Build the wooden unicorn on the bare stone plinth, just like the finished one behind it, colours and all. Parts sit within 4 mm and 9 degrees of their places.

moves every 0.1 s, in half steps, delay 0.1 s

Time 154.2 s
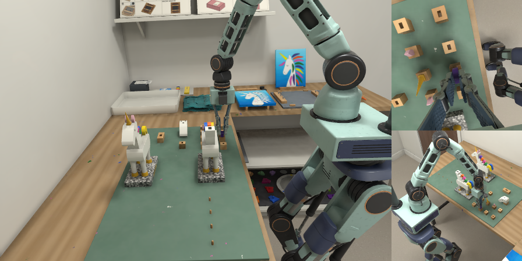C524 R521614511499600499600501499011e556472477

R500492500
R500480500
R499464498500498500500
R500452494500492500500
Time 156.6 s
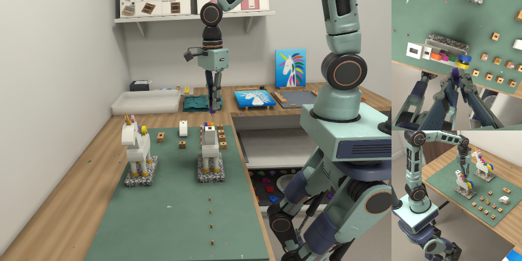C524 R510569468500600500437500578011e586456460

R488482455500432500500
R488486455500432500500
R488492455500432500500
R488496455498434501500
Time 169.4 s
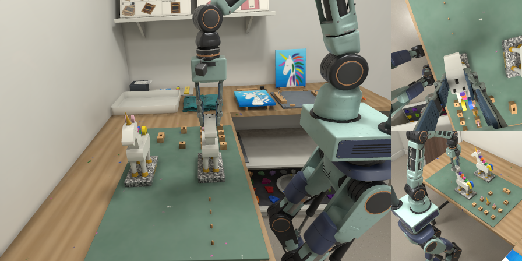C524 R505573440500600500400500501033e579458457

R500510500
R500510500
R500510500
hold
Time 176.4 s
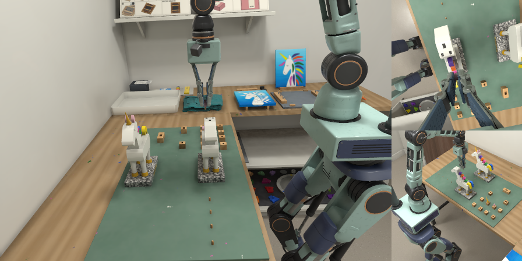C524 R503560451500600502400500501008e583456458

R502500459
R501514474
R500522487
R500520496
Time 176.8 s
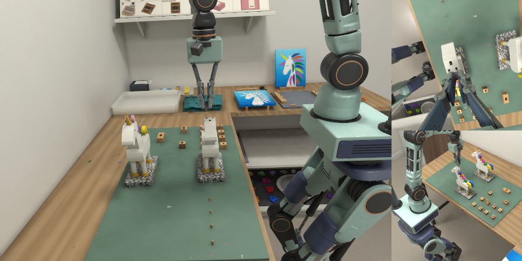C524 R503562445500600501400500501008e582457457

hold
hold
R498500501
hold
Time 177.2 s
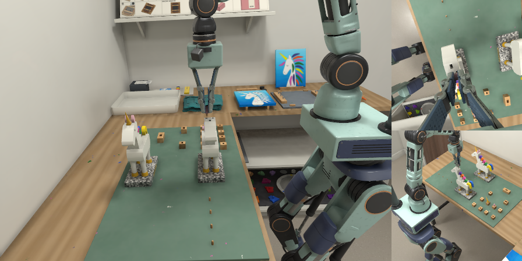C524 R503563444500600501400500501008e581457457

R498502501
R501506502498500501500
R501508502
R501510502
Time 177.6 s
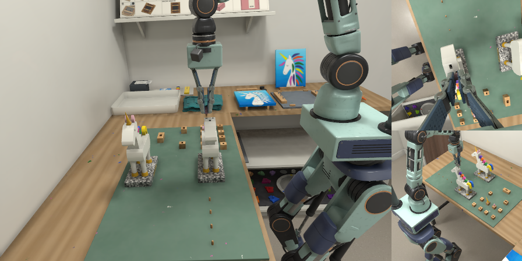C524 R503564445499600500400499501008e581457458

R500510500
R500510500
R500510500
R500510500
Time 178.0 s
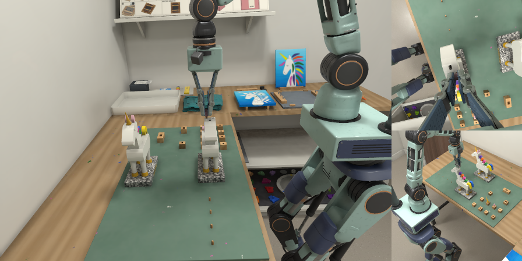C524 R503566445500600500400500501008e580457458

R500508500
hold
hold
hold
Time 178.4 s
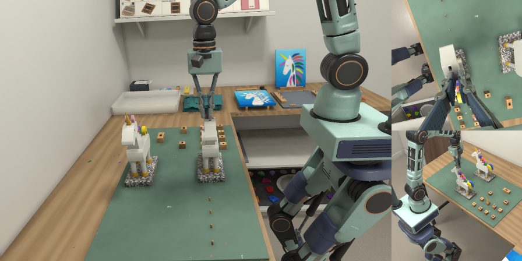C524 R503567445500600500400500501008e580457458

hold
R500500500500500500519
hold
hold
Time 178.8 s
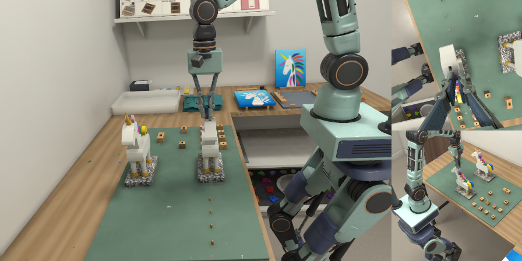C524 R503567445500600500400500501016e580457458

hold
hold
hold
R500496500
R499484503
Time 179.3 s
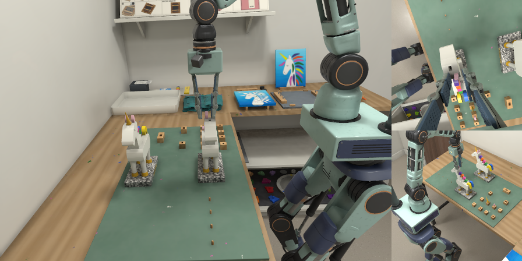C524 R503567445500600500400500501027e580457458

R500472504500502500500
R500468513500506500500
R500474523500512500500
R499484539500522500500
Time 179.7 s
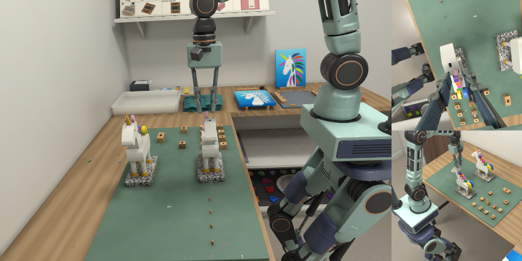C524 R503561448499600500400499506027e583456458

R500494551500528500500
R499506560500532500500
R497516567500536500500
R498524573500540500500
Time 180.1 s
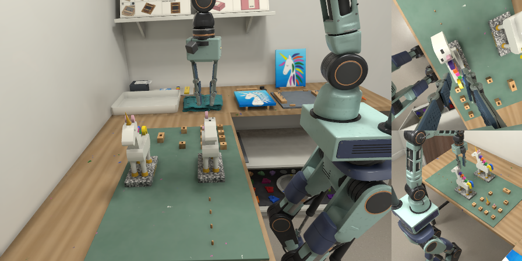C524 R503561458499600500403499525027e583456460

R498528575500540500500
R500530575500540500500
R499534573500540500500
R499534573500538500500
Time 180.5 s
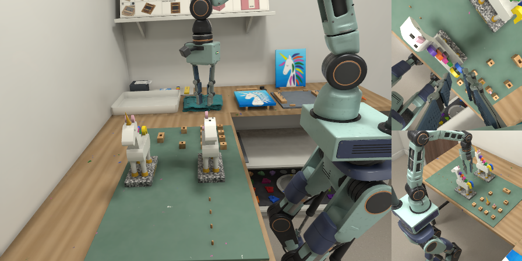C524 R502567474500600500415500553027e579458464

R499536573502538499500
R498536575503540501500
R498536573501540502500
R498536575501540502500
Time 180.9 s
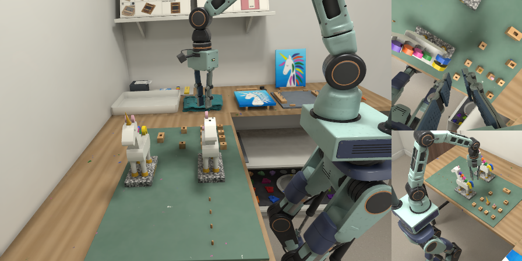C524 R502575490499600500435500576027e573461469

R498536573501540502500
R499540573502540499500
R499540573502538499500
R498544573501538502500
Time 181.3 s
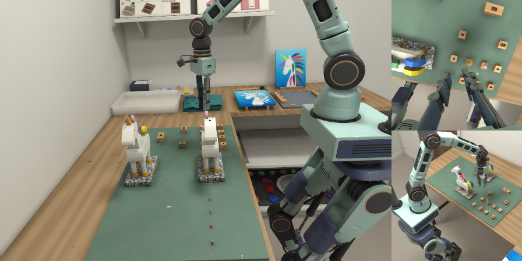C524 R502584508500600500463500593027e566465475

R498548573501538502500
R500550568502536499500
R499554560502534499500
R500554551501528502500
